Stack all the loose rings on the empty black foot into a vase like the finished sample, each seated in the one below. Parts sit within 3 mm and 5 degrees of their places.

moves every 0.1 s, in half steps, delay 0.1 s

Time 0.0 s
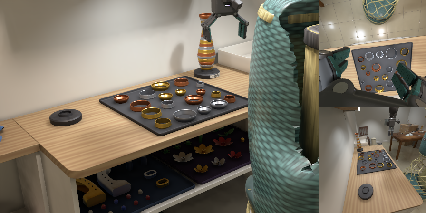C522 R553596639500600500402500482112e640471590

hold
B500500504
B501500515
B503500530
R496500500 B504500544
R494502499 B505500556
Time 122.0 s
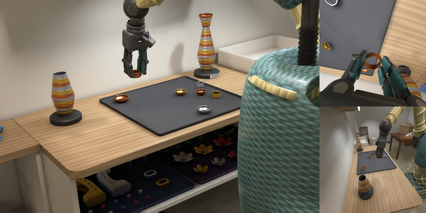C522 R471621646491598516414500449041e578508598

R394470491501502503500
R393472493499502502500
R392474494500502500500
R391478498
R392486501501502503500
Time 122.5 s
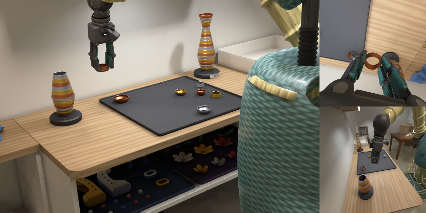C522 R442613644492598516413501451041e558518597

R393492503501502503500
R391496507
R397500508
R411504507502502501500
R432502508e442576511
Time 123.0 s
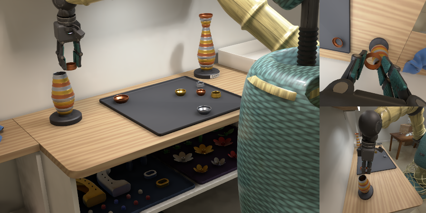C522 R414611645492598516412500452041e534538597

R455500506e466554515
R478500505
hold
hold
hold
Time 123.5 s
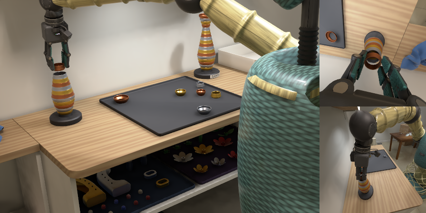C522 R405611646491598517412501452041e525551599

hold
hold
R500506500
R499514502
R499520502499496502500
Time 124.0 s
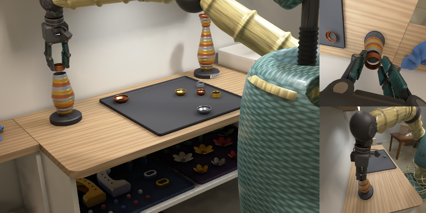C522 R405613646491598517412500452041e525551599

R500518500499492502500
R503510499500486500500
R500506500500480500500
R500506500500478500500
R502506501500482500500
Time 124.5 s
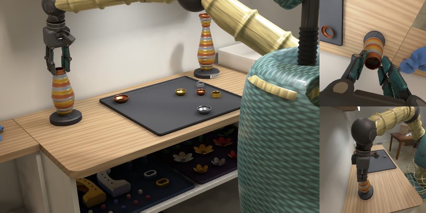C522 R405616646489598516419500442041e526550601

R502504501500488500500
hold
hold
hold
hold
R500502500500500500516
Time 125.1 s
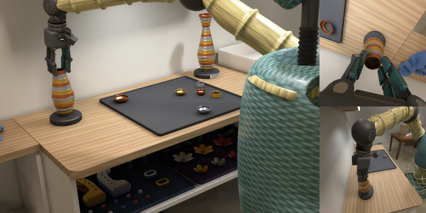C522 R406617646488598515423500436041e527550602

hold
hold
hold
R505492494
R512484484
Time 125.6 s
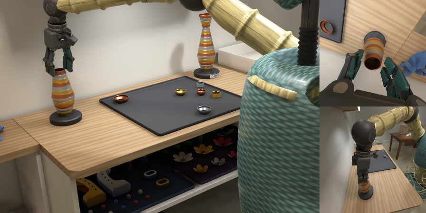C522 R406617646488598515423500436057e528549602

R528476478
R543472478502500501500
R565476493
R585486513e577430516
R599496528500502500497e586434524
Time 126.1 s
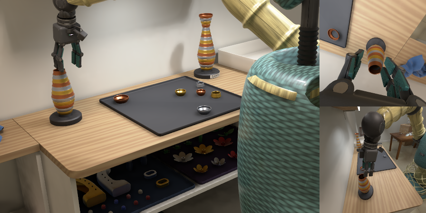C522 R420611643487598516423500436057e541533601

R603500534501502503500
R604504533
R602510532500502500500
R599520533501502498500
R600528535503502499500
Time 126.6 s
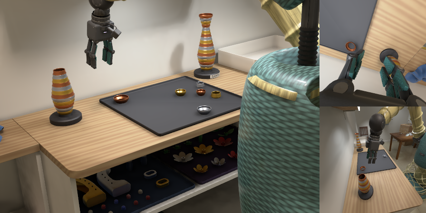C522 R445613651485597517422499437054e560521605

R601530534502504501497e571470517
R601530534502504501500e571474517
R599532533502502501500e566476515
R594534530502502501500e560480512
R595534528e559484512
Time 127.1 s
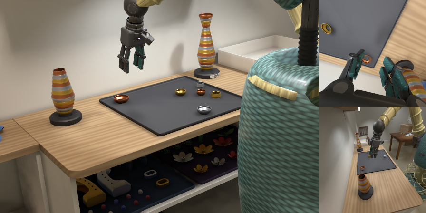C522 R472622660484597520421499439051e579512608

R598536532503502499500e557486511
R598536532503504499500
R597538529502504501500
R596536531
R598536532501502498500
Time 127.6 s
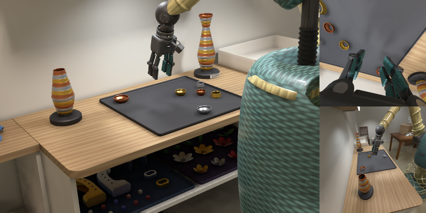C522 R501633670483596522419499441051e598508612

R598536532501504498500e553498514
R596534531
R598534532500502500500
R598534532
R598532532501502498500
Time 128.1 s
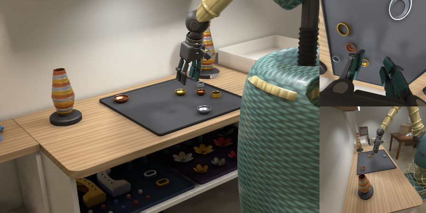C522 R527643678483596522418499443051e613508616

R598530530501502498500e557504515
R590526529
R578526527500502500500
R556526517
R527524508
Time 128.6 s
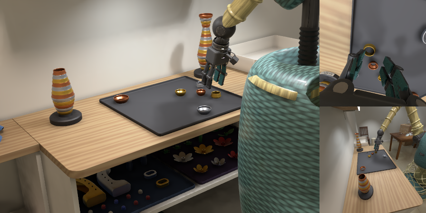C522 R550650685483596522417499444051e626510620

R508516502
R504508502
hold
hold
R496500498
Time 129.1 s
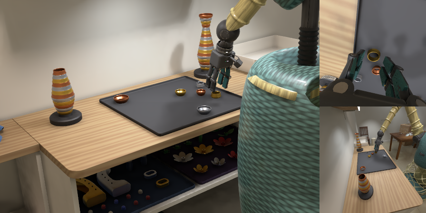C522 R551653686484596522417500444051e626510621

R496508498
R499520497
R499528497
R498530499
R498524499
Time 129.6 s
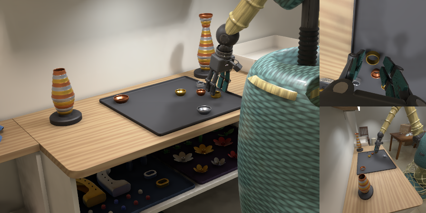C522 R551658686484596523417500444051e621511623

R501514498
R501504498
hold
R500500500500500500481
hold
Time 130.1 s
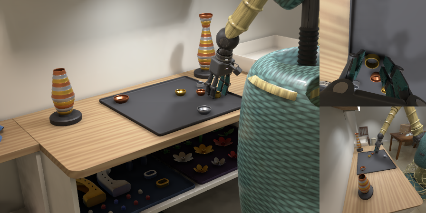C522 R551660685484596523417500444045e619512623

hold
hold
R498498499
R498484499e511496494
R498466499e526490488
R493448497e531486481
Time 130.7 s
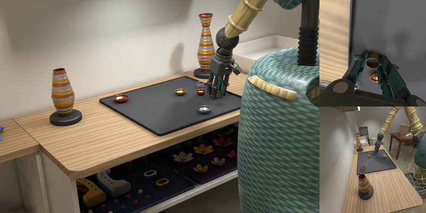C522 R551659685484596523417500444035e620512623

R481440493e523486478
R449450485501502498500e491488481
R420464478
R402470474
R401468472500502500500
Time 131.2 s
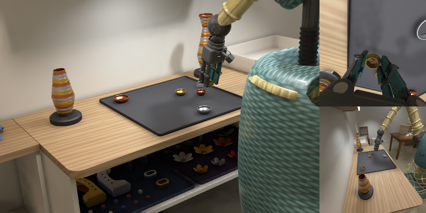C522 R538645682485596523417501445035e616508617

R402464470
R401462472
R396462472499502502500e447502486
R396460472e447504486
R399460471e444504483
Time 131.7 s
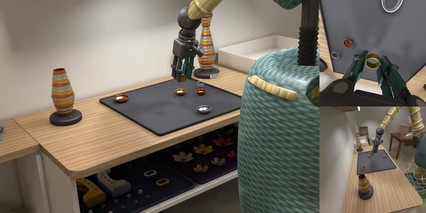C522 R513637675486596523416501446035e603507612

R402460470500502500500e444504483
R401458472
R401458472501502503500
R399460471501502503500
R401460472500502500500
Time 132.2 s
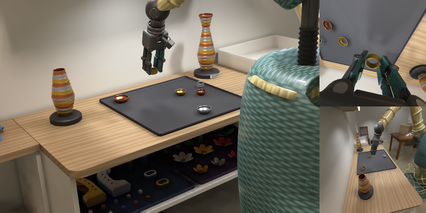C522 R486625668486596524415500448035e587509607

R401460472500502500500e440518486
R398462473
R398462473501502503500
R397464470499502502500
R397468470500502500500
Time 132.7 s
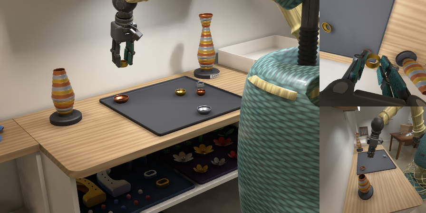C522 R459615660486596524414500449035e569514602

R397472470502502501500e428538484
R394478471501502503500
R394486471501502503500
R394496471
R394500471
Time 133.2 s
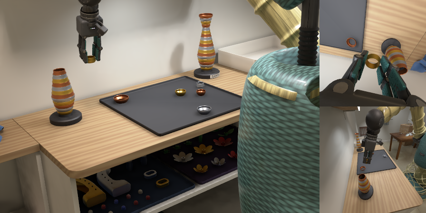C522 R428608652487596524413500451035e543529597

R406500474500502500500
R422500479e438568500
R445500486501500503500e462552511
R466502493e480532510
Re492514507
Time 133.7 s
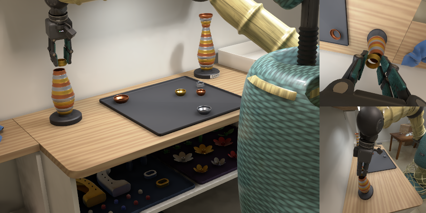C522 R407608646488596524412501452035e530543597

R498498499
hold
R500498500
R500502500
R499508502500500496500
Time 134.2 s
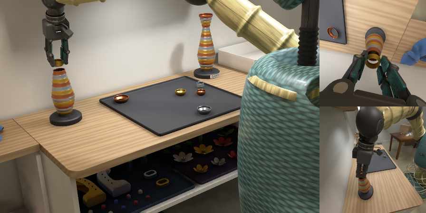C522 R405608646486596524412500452035e529545597

R501514503501500494500
R501520503500498496500
R502518501501494498500
R500512500500486500500
R501508498500480500500
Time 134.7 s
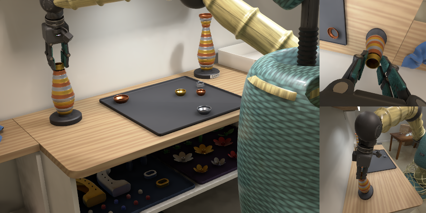C522 R406612646489596524414503449035e527547598

R501506498500478500500
R502504501500480500500
R502502501500488500500
R500504500500496500510
hold
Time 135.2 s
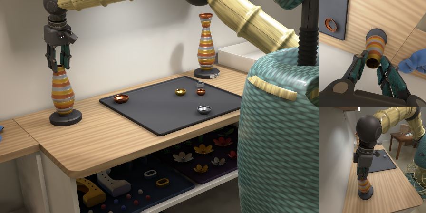C522 R406613646485596522423503436035e530546601

R498502499500498500500
R500500500
hold
R501498498500500500492
hold
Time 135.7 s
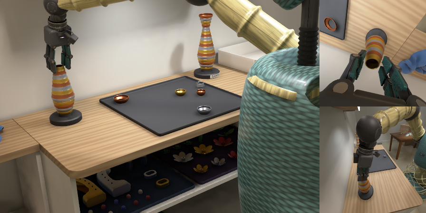C522 R406613646485596522423503436045e530546601

hold
hold
hold
R500500500500500500514
hold
hold
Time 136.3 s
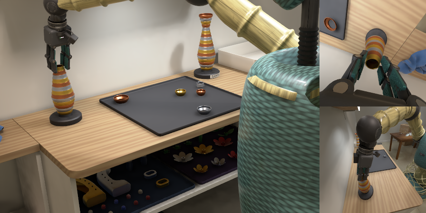C522 R406614646485596522424503436052e530546601

hold
R505492494
R515478483499500502500
R522470475498500504500
R524472472500500504500
